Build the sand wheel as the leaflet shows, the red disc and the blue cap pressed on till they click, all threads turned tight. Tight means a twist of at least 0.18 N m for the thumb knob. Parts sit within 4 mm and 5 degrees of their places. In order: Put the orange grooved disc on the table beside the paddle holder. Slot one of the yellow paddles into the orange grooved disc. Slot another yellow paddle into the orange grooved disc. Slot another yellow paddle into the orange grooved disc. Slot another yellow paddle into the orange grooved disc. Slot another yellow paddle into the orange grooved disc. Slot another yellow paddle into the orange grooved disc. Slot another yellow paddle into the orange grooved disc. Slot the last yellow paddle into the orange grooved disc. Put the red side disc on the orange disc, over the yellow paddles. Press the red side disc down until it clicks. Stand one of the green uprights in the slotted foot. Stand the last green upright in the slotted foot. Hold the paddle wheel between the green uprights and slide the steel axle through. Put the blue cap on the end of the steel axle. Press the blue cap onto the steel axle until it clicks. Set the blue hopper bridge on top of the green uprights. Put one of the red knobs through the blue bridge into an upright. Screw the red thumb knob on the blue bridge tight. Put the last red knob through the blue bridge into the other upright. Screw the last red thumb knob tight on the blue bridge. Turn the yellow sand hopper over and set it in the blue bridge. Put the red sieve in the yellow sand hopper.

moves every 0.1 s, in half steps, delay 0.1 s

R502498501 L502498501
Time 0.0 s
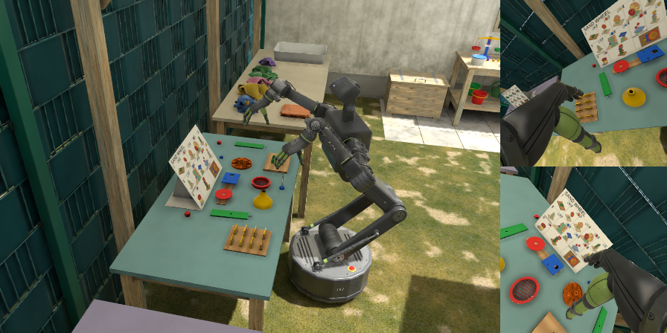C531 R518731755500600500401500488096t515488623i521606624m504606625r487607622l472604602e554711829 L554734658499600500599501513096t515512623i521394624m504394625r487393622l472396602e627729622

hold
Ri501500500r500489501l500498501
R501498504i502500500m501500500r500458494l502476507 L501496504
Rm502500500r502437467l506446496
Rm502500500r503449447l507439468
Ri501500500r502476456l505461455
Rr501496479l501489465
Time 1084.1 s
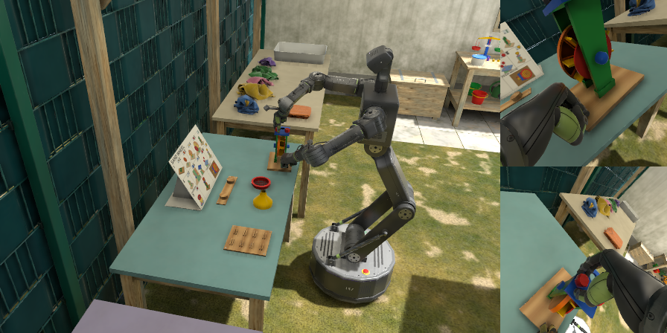C531 R548757794500600500484500599030t514523625i525568626m506568625r490541556l478541551e602696826 L564806772502595532589513456000t521456580i517450625m506456575r490460566l478462560e587733676

R501498502500426500500t501501500i499500500m500501500l500499503e518478559
R501498502498410501500i500499500m500499500r500500502l500500502
R501498502498400501500m500499500r500500502e532480580
R503500503500398500500r500500502l501500502
R503498503500398500500r500500502
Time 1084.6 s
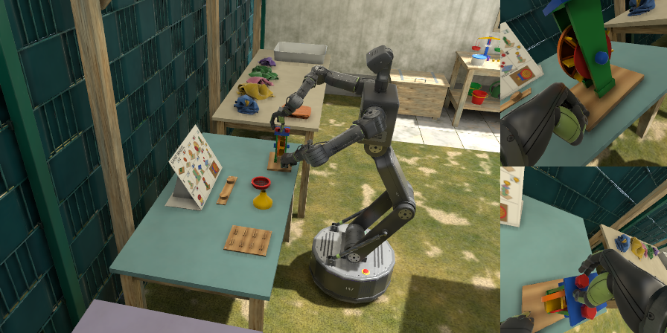C531 R548757794500600500423500564036t515521625i524572625m506573625r490540562l478540556e607692842 L564806772502595532589513456000t521456580i517450625m506456575r490460566l478462560e587733676

R501500502498400501500r500500502l500500502e545502577
R501500502498404501500r500500502
R501498502500412500500r500500502l500500501
R498498501498418501500
R496498501498424501500l501499501
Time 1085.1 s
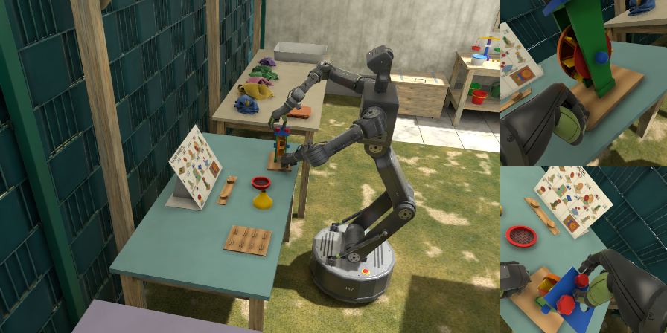C531 R549757794500600500402500479036t515521625i524572625m506572625r490540565l478540559e618692860 L564806772502595532589513456000t521456580i517450625m506456575r490460566l478462560e587733676

R499500502500430500500
R498498501500432500500
R498500501500430500500e496554499
R500500500500426500500
R501500502500422500500
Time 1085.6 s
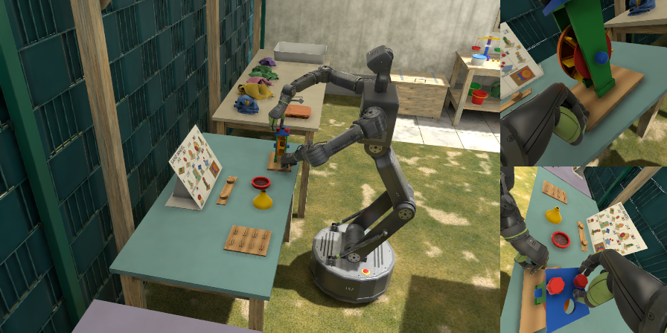C531 R548757794500600500437500422036t515521625i524572625m506572625r490540566l479539560e619700863 L564806772502595532589513456000t521456580i517450625m506456575r490460566l478462560e587733676

R500498500501418502500
R499500498501414502500
R499500498500416500500
R499500498500422500500
R500500500500432500500
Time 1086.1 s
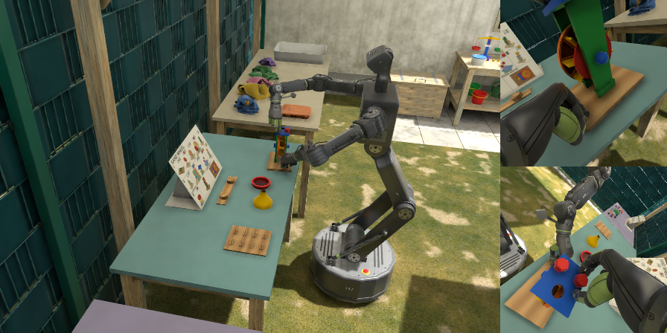C531 R548757794499600499508499400036t515521625i524572625m506572625r490540566l479539560e610709849 L564806772502595532589513456000t521456580i517450625m506456575r490460566l478462560e587733676

R501500502500452500500
R501498502502470501500
R501498502502486501500
hold
hold
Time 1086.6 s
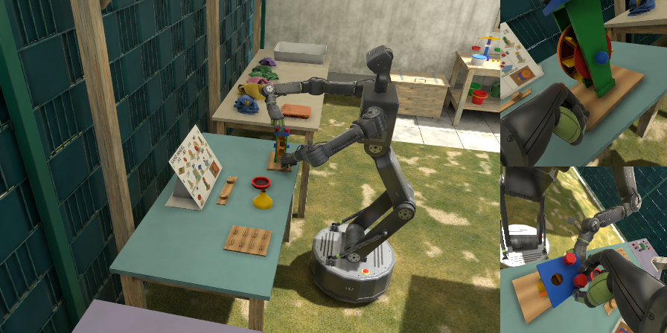C531 R548757794499600499546500411036t515521625i524572625m506572625r490540566l479539560e604709835 L564806772502595532589513456000t521456580i517450625m506456575r490460566l478462560e587733676

hold
Rt500506500i500495500m500495500
hold
Ri500495500m500495500
Rt500505500i500495500m500495500
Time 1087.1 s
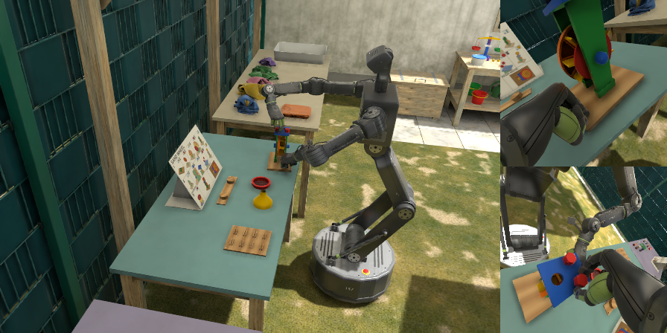C531 R548757794499600500546500411027t515526625i524568625m506568625r490540566l479539560e604709835 L564806772502595532589513456000t521456580i517450625m506456575r490460566l478462560e587733676

Rt500505500i500495500m500495500
Ri500495500m500495500
Rt500499500i500500499m500494500
Rt500506498i499497499m500498499
Rt501514496i499494498m500496497r500500497l500500498
Rt501518495i499492498m500495497l501500497
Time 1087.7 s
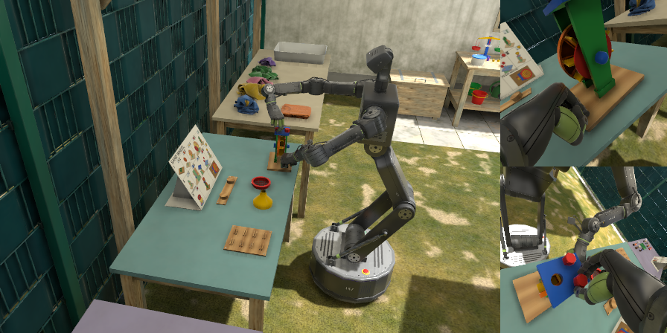C531 R548757794499600500546500411020t515528625i524565625m506563626r490540566l479539560e604709835 L564806772502595532589513456000t521456580i517450625m506456575r490460566l478462560e587733676

R501500502500502500500t501513496i499493498r500500497
R502498501500510500500t501512497r500500497l501501497e504496515
R502498499500522500500r500500497e510498530
R500498500500538500500r500500497l500500498
R501498502500552500500r500500497l500500498
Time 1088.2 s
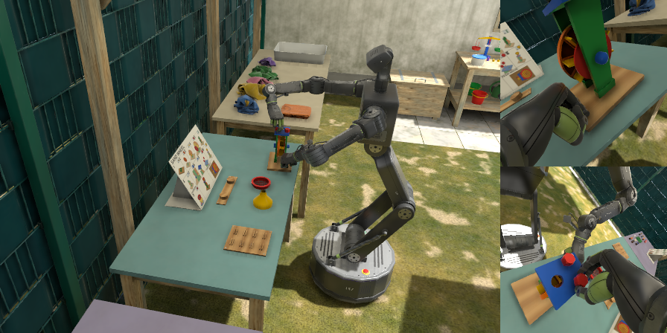C531 R548757794499600500535500406019t514530624i524564625m506563625r490540561l479540555e605708839 L564806772502595532589513456000t521456580i517450625m506456575r490460566l478462560e587733676

R502498501498560501500e533498570
R502498501498564501500t503513497r500501497l500501498
R502498499500566500500t503515496i499492498m499493497l500501498
R500498500500568500500t503516495
R500498500498568501500i499491498r500501499l500501499e530472544
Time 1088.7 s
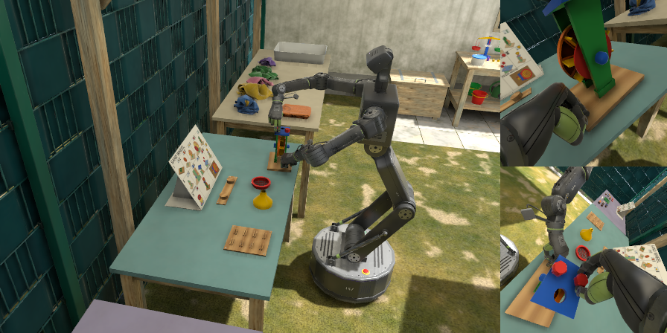C531 R548757794499600500478500402018t514530624i524564625m506563625r490541557l479541552e614708856 L564806772502595532589513456000t521456580i517450625m506456575r490460566l478462560e587733676

R502498499498568501500t503517495l500501499
R502498499500568500500r499501499
R499498498500568500500r499501499
R499498498498568499500t504516495i498491497m500492497
R499498498498568499500
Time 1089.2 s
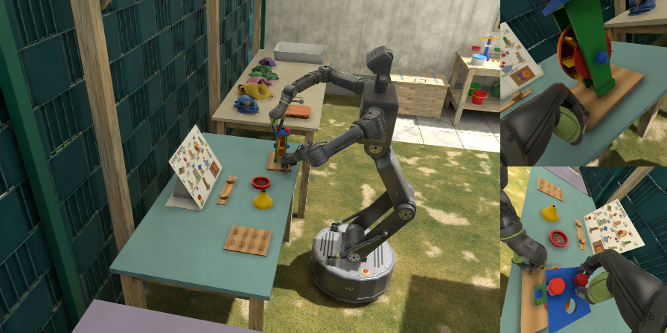C531 R549757794499600500424499435018t514531624i525564626m506563625r490542556l478542551e620699863 L564806772502595532589513456000t521456580i517450625m506456575r490460566l478462560e587733676

R499498498500566500500
R499498498500566500500
R499498498500570500500
R500498500500574500500
R499498498500582500500e466490451
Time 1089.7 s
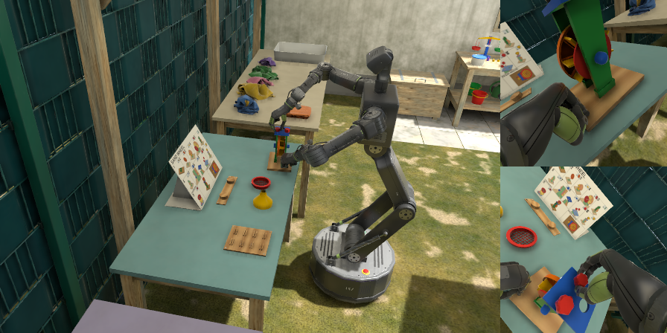C531 R549757794499600499400499492018t515530624i524564625m506562625r490542556l478542551e617693860 L564806772502595532589513456000t521456580i517450625m506456575r490460566l478462560e587733676

R499498498500590500500
R498498499500594500500 Li498487502
R499498498499596498500e460504422
R499498498499594498500
R500498500499588498500
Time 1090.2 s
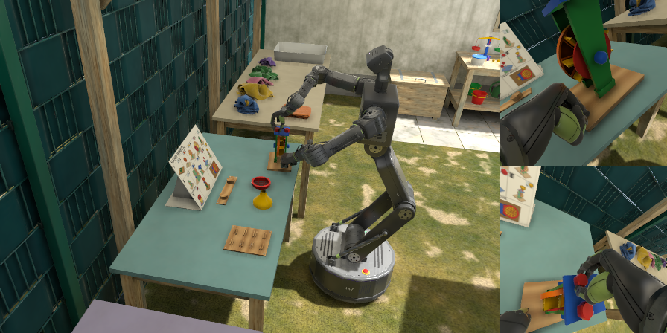C531 R549757794499600499428500569018t515530624i524564625m506562625r490542556l478542551e608693843 L564806772502595532589513456000t521456580i517450625m506456575r490460566l478462560e587733676

R502498499499582498500e478514433
R502498499501570498500t502511497i499494498m500495498r500501500
R500498500502552499500t500503500i500498500m500499500r500501500
R500498500500532500500t500498500i500502500m500502500r500499500
R502500501498514501500t500497500i500504500m500504500r500499500
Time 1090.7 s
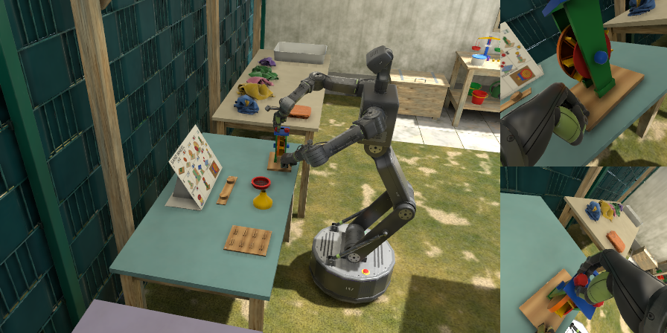C531 R548757794499600500483500599020t514529625i524565626m506563625r490543556l478542551e602697827 L564806772502595532589513456000t521456580i517450625m506456575r490460566l478462560e587733676

R502500501500500500500t501494500i500507500m500507500r500499501l500500501
R501500502500482500500t501492500i500507500m500508500r500499504l500499504 Li497487502
R501498502499462498500t500495500i500504500l500499503
R501498502499438498500m500502500r500499507l501498505e512480546
R501498502500418500500l500500503
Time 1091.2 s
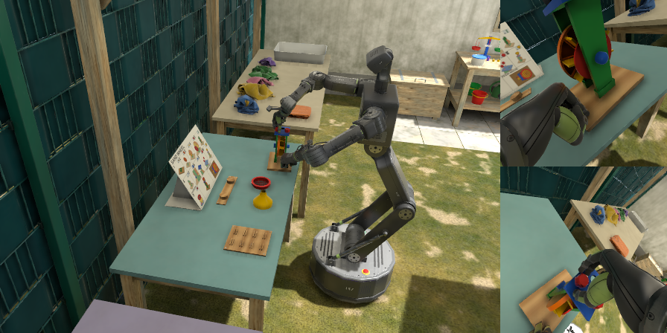C531 R548757794500600500467500594036t515522625i524573625m506573625r490541560l478541554e602697829 L564806772502595532589513456000t521456580i517450625m506456575r490460566l478462560e587733676

R501500504500404500500r500500504l500500503
R503500503498398501500r500500502l500500502e538482587
R502500501498398501500
R502498501500400500500r500500501
R501500502500402500500l501500501e543504569
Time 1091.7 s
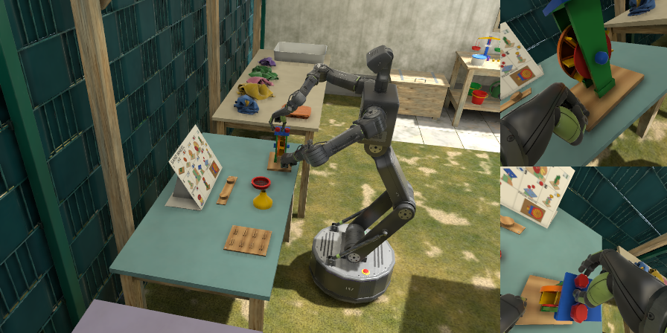C531 R549757794500600500405500531036t515521625i524573625m506572625r490540565l478540558e610692849 L564806772502595532589513456000t521456580i517450625m506456575r490460566l478462560e587733676

R499498502498406501500
R499498502498414501500
R499500502498422501500l500499501
R498500501498428501500
R498498501500430500500
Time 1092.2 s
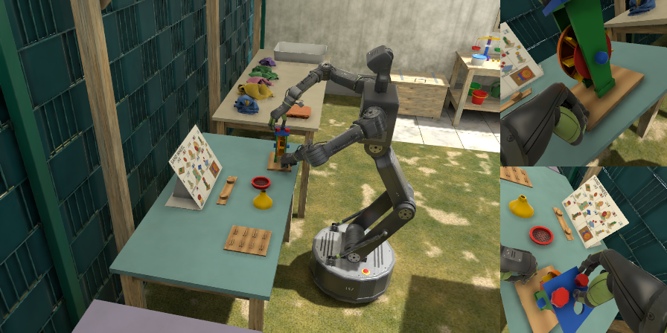C531 R549757794500600500413500451036t515521625i524573625m506572625r490540566l479539560e619694862 L564806772502595532589513456000t521456580i517450625m506456575r490460566l478462560e587733676

R498498501500430500500e496544499
R498498501500430500500
R500502500500426500500
R500500500501420502500
R500500500501416502500
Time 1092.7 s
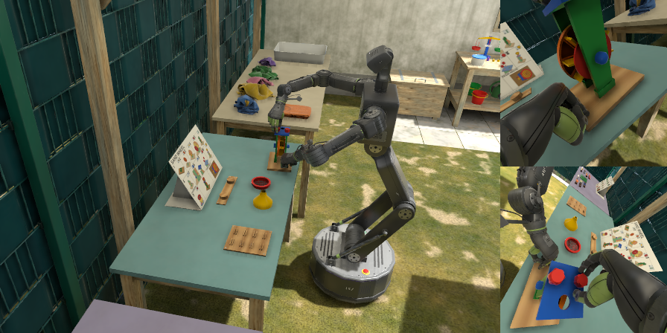C531 R548757794500600500462500408036t515521625i524573625m506572625r490540566l478539560e618705861 L564806772502595532589513456000t521456580i517450625m506456575r490460566l478462560e587733676

R500500500500414500500
R499500498500418500500
R499500498500426500500
R502498499500442500500
R502498501502462501500
